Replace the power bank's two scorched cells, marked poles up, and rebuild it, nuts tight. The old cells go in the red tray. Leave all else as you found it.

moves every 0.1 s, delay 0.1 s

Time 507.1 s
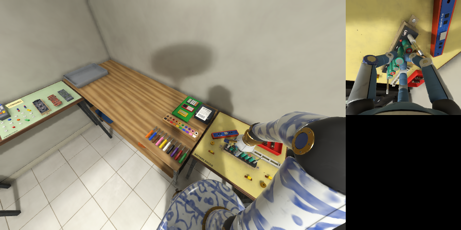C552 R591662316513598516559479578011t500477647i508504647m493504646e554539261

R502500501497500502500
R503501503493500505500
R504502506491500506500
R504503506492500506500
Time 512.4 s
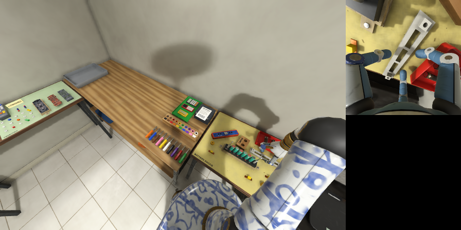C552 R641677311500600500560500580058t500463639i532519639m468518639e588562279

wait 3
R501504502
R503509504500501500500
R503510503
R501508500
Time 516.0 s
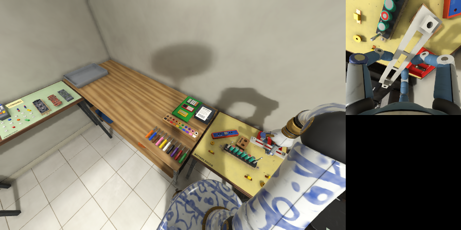C552 R625652315500600500559500580036t500469633i519515631m482515631e573548272

R456500511
R464500509500500500500
R476500506i497493497m502493498
R486500503
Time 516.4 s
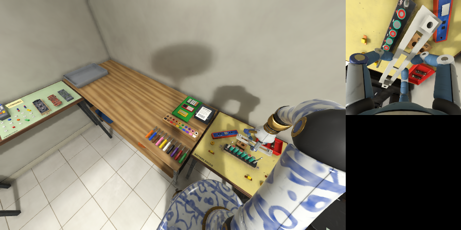C552 R609652319500600500559500580036t500469633i519515631m482515631e564544269

R494500501
hold
hold
hold
hold
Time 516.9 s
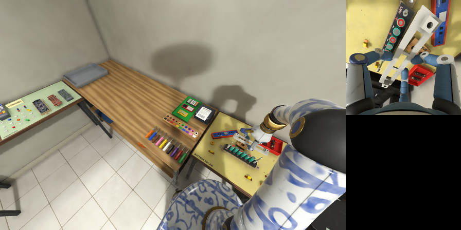C552 R605652320500600500560500580036t500469633i518515631m482515631e562543269

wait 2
R496500496
R492501491501500499500
R490501487
R489501486501500498500m501492498
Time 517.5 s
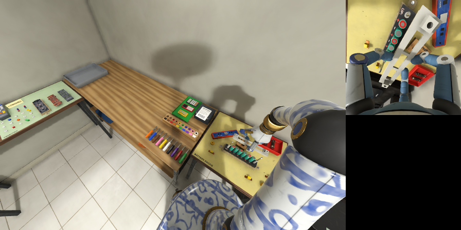C552 R604652318501600500560499580036t500469633i518515631m482515631e561542267

R492502490
R495503494
hold
hold
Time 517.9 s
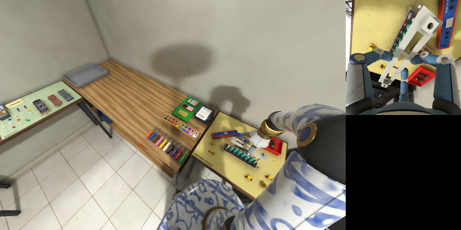C552 R601653314503600502560497580036t500469633i518515630m481514631e559540263

hold
R500501500499499500500
R500502501498499501500
R500502501498499501500i498492497m502493497
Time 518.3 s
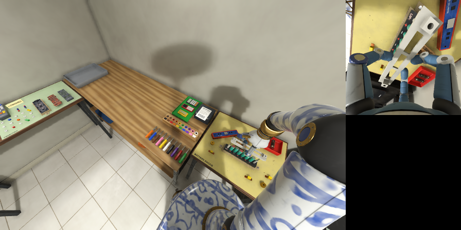C552 R600654314502600501559498581036t500469633i518515630m481514631e559540264

hold
R500501500
hold
R500501500
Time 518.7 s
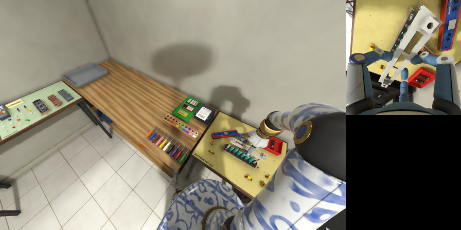C552 R600655314502600499558500581036t500469633i518514630m481514631e559541265

R500501499
R500502499
R500504500
R500505500
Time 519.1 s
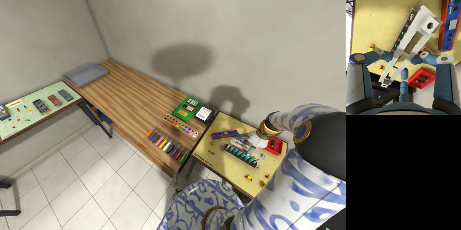C552 R600655314502600499558500581036t500469633i518514630m481514631e560541265

R500505500
R500505500
R500505500
R500505500
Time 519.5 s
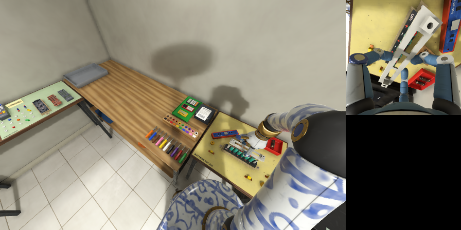C552 R600658314502600499558500581036t500469633i518514630m481514631e560542267

R500505500
R500505500
R500505500
R500505500
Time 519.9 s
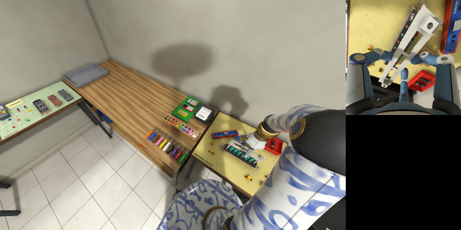C552 R600660314502600499559500581036t500469633i518514630m481514631e561543268

R500505500
R500505500
R500505500t500509497i499492497
R500505500
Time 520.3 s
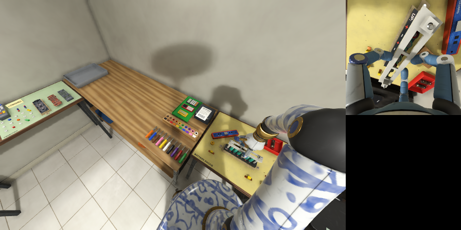C552 R601662314502600499559500581036t500469633i518514630m481514631e561544269

R500505500
R500505500
R500505500
R500505500
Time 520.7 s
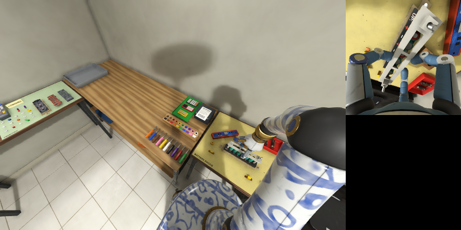C552 R601664314502600499559500581036t500468634i518514630m481514631e562544271

R500505500
R500504500
hold
hold
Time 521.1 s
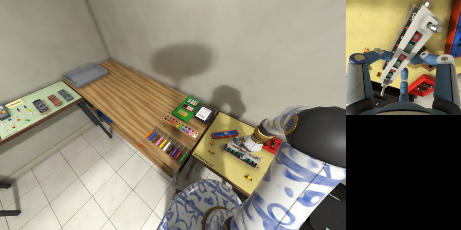C552 R601666314502600499559500581036t500468634i518514630m481514631e563545272

hold
Rt500505498i499496499m501497499
R500499500t500501500i499500500m501500500
R500498500t500499501i501500500m499500500
R500496500i502501500m498501500
R500493500t500498503i503501500m497501500
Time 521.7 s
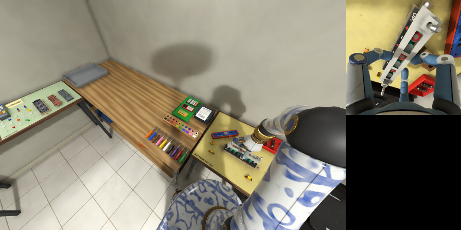C552 R601666314502600499559500581037t500468634i518515630m481514631e562545272

R500491500t500497504i503501500m497501500
R500491500t500494507i510504507m490504507
R500493500t500496504i510503507
R500496500t500500499i508502506m492502506
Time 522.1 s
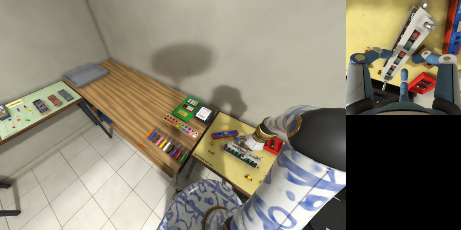C552 R601663314502600499559499581044t500464638i522516631m478516631e562544270

Rt500501498
Rt500501498i502500501
Rm499500500
R500498499t500503497i498498497m501499497
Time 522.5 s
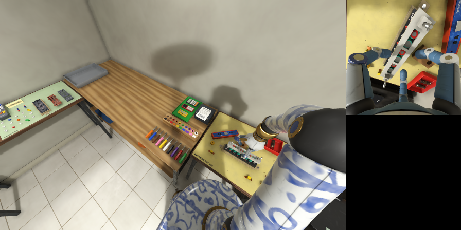C552 R601662314502600499559500581057t500463639i531519638m469518638e561544269

R500491499t500512493i493496494m506496494
R502482497t500512494i490494495m510494495
R511475489i491495497m510495497
R521473480i495497499m506497499
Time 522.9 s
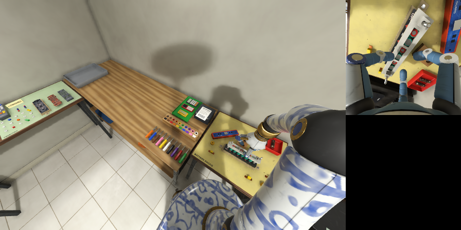C552 R601658314502600499558500581042t500473633i525515633m474515634e561542267

R530482470t500501500i495497499m505497499
R535493465t500502500i496497500m504497500
R538499462t500504500
R538502461500501501500t500503499i500500499m501500499
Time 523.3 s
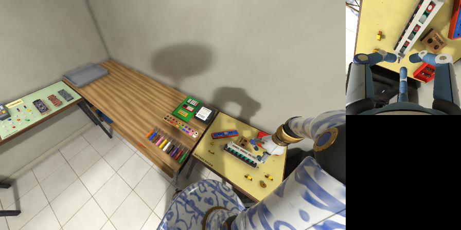C552 R612651303502600500558499581029t500476632i518511632m481511633e563539259

R536509463t500504498i497498497m504498497
R534518466t500502500i499500500m501500500
R526532474t500501500i497499499m503498499
R518542483t500502499i494497498m505497498e526517518
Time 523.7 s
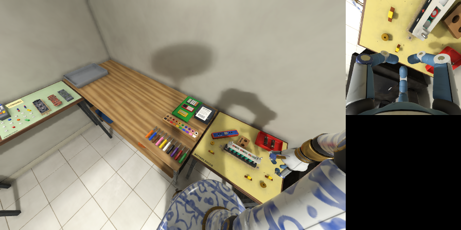C552 R626653289500600500559500581022t500480631i516509631m484509631e571541258

R509542492t500500501i500500501m500500501
R502536497500500500500i502501502m497501502
R499526499
R500515500m498501501
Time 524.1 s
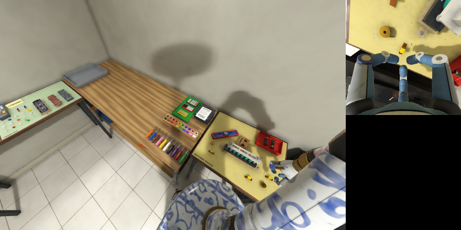C552 R633671283500600500559500581019t500481632i514509631m486508632e581548265

R500506500
hold
hold
hold
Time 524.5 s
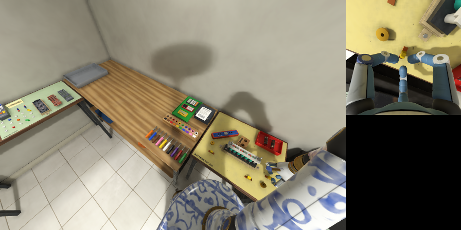C552 R632675283500600500559500581022t500481632i516509632m484509633e583550266

hold
R500502500500498500500
R500505500500495500500
R500508500500495500500
R500509500500496500500
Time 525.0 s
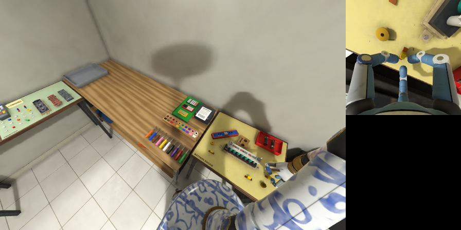C552 R632677283500600500556500583022t500481632i516509632m484509633e584550266

R500509500
R500508500
R500505500
hold
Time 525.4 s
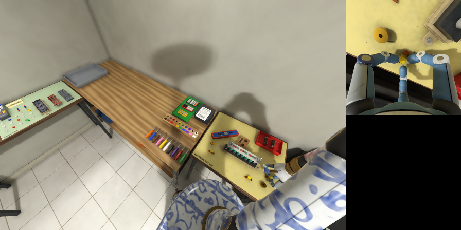C552 R632680283500600500554500584022t500481632i516509632m484509633e586552267

hold
Rt500503500i498499500m502499500
Rt500505500i496498500m504498500
R500500500t500505500i496497500m504498500
Rt500504500i496497500m504498500
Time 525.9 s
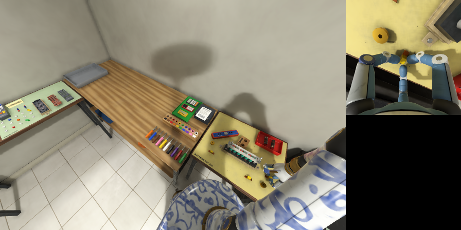C552 R632681283500600500554500584016t500484632i514508633m486508633e587552267

Rt500504500i496497500m504497500
Rt500501499i498499498m502499498
Rt500502497i495497496m505497496
hold
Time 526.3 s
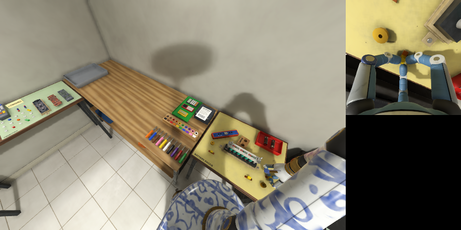C552 R632680283500600500554500584012t500486633i512507633m488507633e587552267

Rm504498497
Rt500503498m505498497
Rt500504498i494497496
Rm506497496
R500497500t500505497i493496495m507496495
R500491500
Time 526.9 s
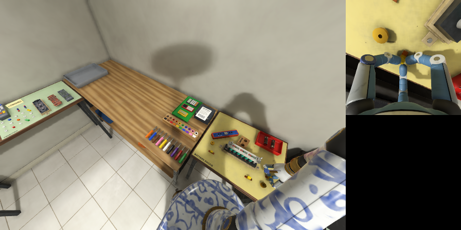C552 R632680283500600500554500584012t500486632i512507632m488506632e587552267

R500482500
R500474500
R500463500500501500500
R499454501500502500500t500506497i492495495m508496495
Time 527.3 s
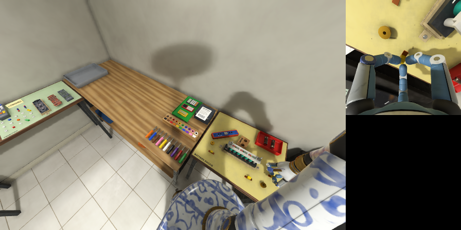C552 R632672283500600500554500584012t500486632i512507632m488506632e583549265

R497449502t500507496i491494493m509495494
R494450506499502500500t500508495i490494492m510495493
R485458515i489493492m511494492
R476468525500502501500
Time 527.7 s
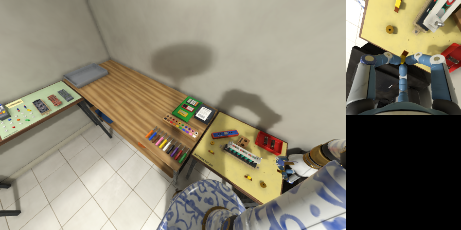C552 R631654284501600500556499583012t500486632i512507632m488506632e572541257

R469481532
R465493536500502500500
R465507535500502500500
R469518532500502500500
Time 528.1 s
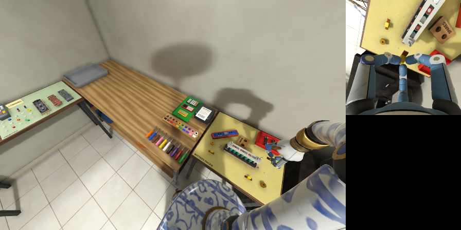C552 R617645298501600500558500581011t500486632i512507632m488506632e564538255

R479526522500502501500
R488528512
R495522504
R499514501
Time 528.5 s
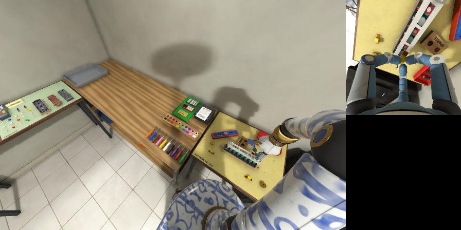C552 R609655306500600499560501580011t500486632i512507632m488506632e564541262

R500507500
hold
hold
hold
hold
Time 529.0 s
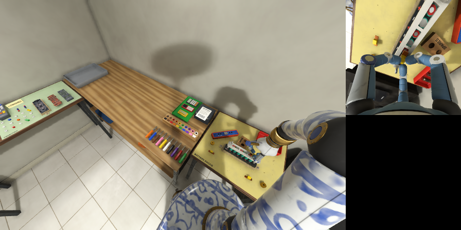C552 R609658306500600500560500580011t500486632i512507632m488506632e565542264

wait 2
R500500500497500501500
R501500501493500503500
R501501502489501505500e503512523
R501502503486501506500
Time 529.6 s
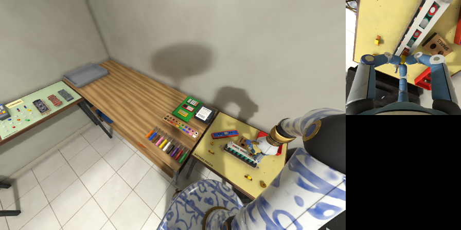C552 R609658306497600493560507580011t500486632i512507632m488506632e565543266

R500503503484501506500
R501503503484501506500
R501502502487501506500
R501502502490501505500
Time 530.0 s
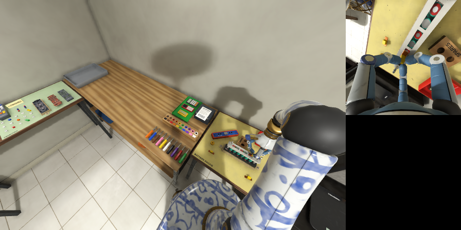C552 R609659306489596474560527576011t500486632i512507632m488506632e568551278

R500501501492501503500
R500501501494501502500
R500503500
R500504500499500501500
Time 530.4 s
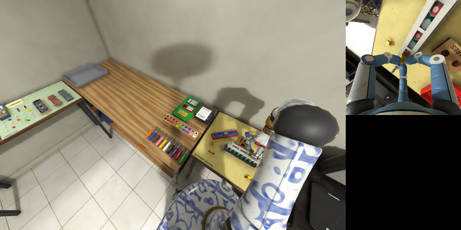C552 R609660307484591462559540570011t500486632i512507632m488506632e570556284

R499503500
R499502501
R498501501
R498500501501500501500
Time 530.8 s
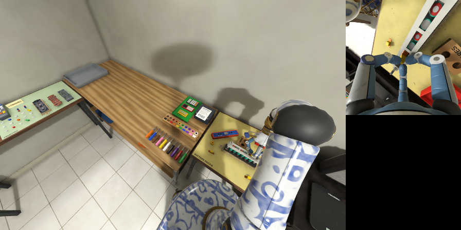C552 R609661307483591462559540570011t500486632i512507632m488506632e571557285

R500500501504500505500
R501501500507500508500
R502501501506500505500
R502500502505500500500t500506496i493494494m507497496
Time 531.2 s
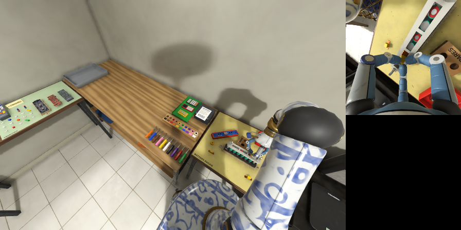C552 R608661307478591466556540572011t500486632i512506633m488506632e573557283

R501500501508500494500
R499500498512500491500i492494493m508496495
R498499497514500489500
R498499497515500489500
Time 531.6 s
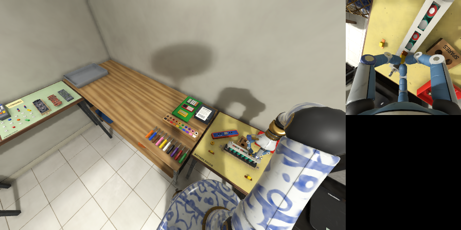C552 R609661308485597480558525577011t500486632i512506632m488506632e572552279

R498499497514500489500
R498500496513500490500t500507495m509496494
R498500497508500494500i491493492
R499500498t500508495m510495493
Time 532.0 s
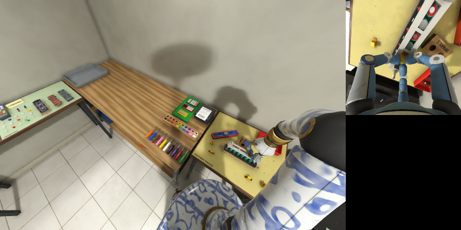C552 R609662307499600499560501580011t500486632i512506632m488506632e566544268

hold
Ri490493492
hold
Rt500508494i490493491m511495493
Rt500506496i492494494m508496495
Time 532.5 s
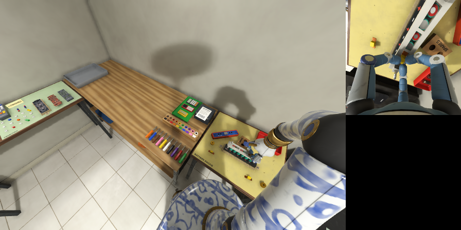C552 R608662307500600500560500580011t500486632i512506632m488506632e565543266

Rt500502499i497498498m503499498
R500501500500499500500t500499500i501500500m499500500
Rt500498500i501501500m499501500
Rt500497500i502501500m498501500
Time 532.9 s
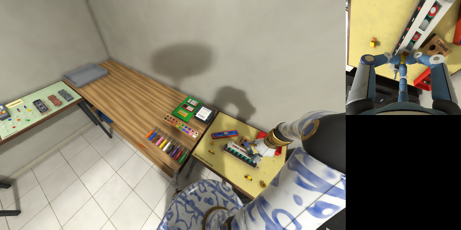C552 R609662307500600500560500580012t500486632i512506632m488506632e565543267

Rt500497500i503502500m497502500
R500499500t500497500i504502500m496502500
R500492500i503502500m497502500
R500484499
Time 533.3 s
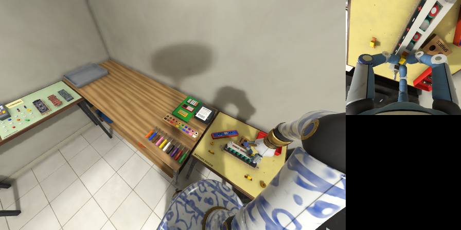C552 R608662307500600500560500580018t500482632i515508632m485508632e565543267

R499476497
R499471493
R496472480
R493477467
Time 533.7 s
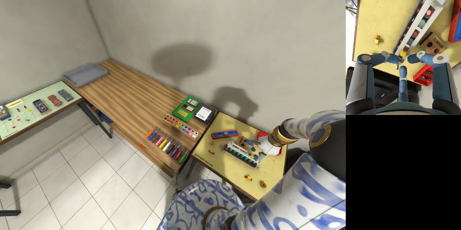C552 R608653305500600500559500580022t500481632i516509632m483509632e562540260

R491489457
R491503455
R493521463
R495536474
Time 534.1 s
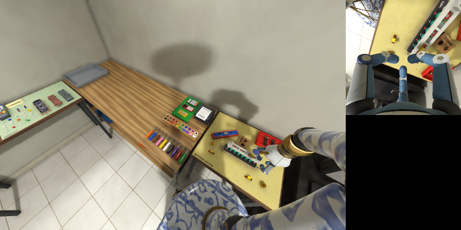C552 R605648289500600501560499580022t500481632i516509632m483509632e558535246

R497545487
R499546495
R500540499
R500532500
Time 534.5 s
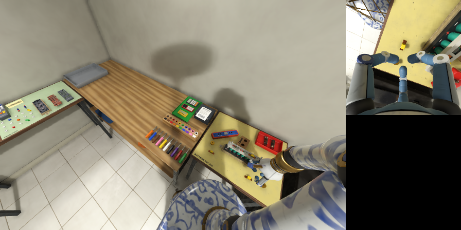C552 R604665282500600500560500580022t500481632i516509632m483509632e563538254

R500521500
R500513500
R500506500
hold
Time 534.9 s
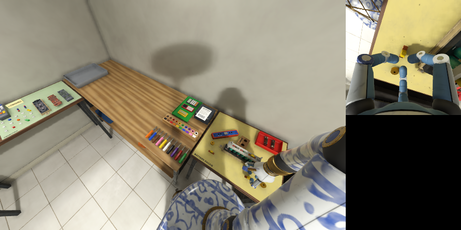C552 R604675282500600500560500580022t500481632i516509632m483509632e569542262

hold
hold
hold
R500501500500496500500
R499504500500493500500
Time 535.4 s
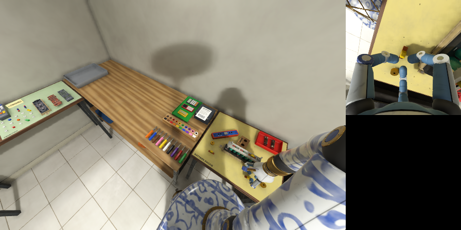C552 R604676282500600500560500580022t500481632i516509632m483509632e570542262

R499506500500492500500
R499508501500493500500
R500510500
R500510500
